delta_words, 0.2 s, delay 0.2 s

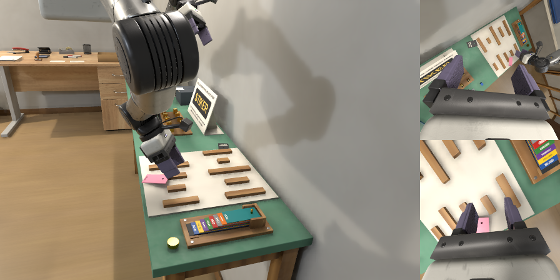R -73 393 659, 53 85 -7, -11 -1 -99, 52. L -29 94 1048, 45 74 -50, -44 -30 -84, 94. Base. Camera 465, 3 42 91, 100 -6 0

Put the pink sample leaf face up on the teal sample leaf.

R left 58 down 2 away 41 tipaway 3 cw 6 tipright 13 L right 0
